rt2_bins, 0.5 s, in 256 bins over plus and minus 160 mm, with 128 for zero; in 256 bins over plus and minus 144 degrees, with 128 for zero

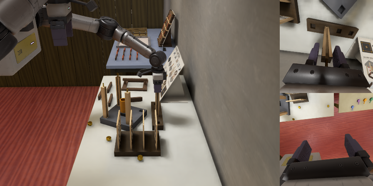R 319 -227 643, 0 0 -100, 9 -100 0, 94. L 636 292 211, 0 0 -100, -1 100 0, 39. Base. Camera 576 -1031 854, -3 89 -45, 100 2 -2

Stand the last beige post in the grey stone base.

0 128 128 128 128 128 128 0 128 128 128 128 128 128 228 128 128 128
